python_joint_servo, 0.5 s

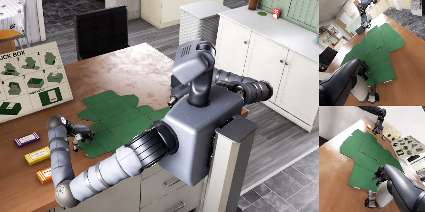R joints -13 70 6 105 106 -65 -61, 410 -371 959, 3 9 -100, 43 90 9, 19, tips 16 22 107, 17 69 106, 6 44 73, -10 40 65, -21 39 58. L joints 38 36 -35 95 84 -80 -51, 508 139 959, 1 -10 -100, -7 99 -10, 22, tips 16 -21 106, 17 -71 107, 6 -43 73, -10 -40 65, -21 -39 59. Torso joints 769. Base. Camera -585 974 2129, 52 -63 -57, -74 -67 6
right.servo_j([-0.221, 1.220, 0.113, 1.838, 1.843, -1.130, -1.058])
right.gripper.move(0.019)
right.move_thumb(0.016, 0.022, 0.107)
right.move_index(0.017, 0.069, 0.106)
right.move_middle(0.006, 0.044, 0.073)
right.move_ring(-0.010, 0.040, 0.065)
right.move_little(-0.021, 0.039, 0.058)
left.servo_j([0.667, 0.634, -0.616, 1.657, 1.461, -1.396, -0.895])
left.gripper.move(0.022)
left.move_thumb(0.016, -0.021, 0.106)
left.move_index(0.017, -0.071, 0.107)
left.move_middle(0.006, -0.043, 0.073)
left.move_ring(-0.010, -0.040, 0.065)
left.move_little(-0.021, -0.039, 0.059)
torso.move(0.769)
base.move(0.000, 0.000, 0.000)

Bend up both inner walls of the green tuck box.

right.servo_j([-0.197, 1.184, 0.055, 1.814, 1.809, -1.110, -1.085])
right.gripper.move(0.025)
right.move_thumb(0.017, 0.019, 0.106)
right.move_index(0.017, 0.075, 0.107)
right.move_middle(0.006, 0.043, 0.074)
right.move_ring(-0.010, 0.040, 0.066)
right.move_little(-0.021, 0.039, 0.060)
left.servo_j([0.636, 0.622, -0.628, 1.629, 1.441, -1.363, -0.932])
left.gripper.move(0.024)
left.move_thumb(0.016, -0.019, 0.106)
left.move_index(0.016, -0.074, 0.107)
left.move_ring(-0.010, -0.040, 0.066)
left.move_little(-0.021, -0.039, 0.060)
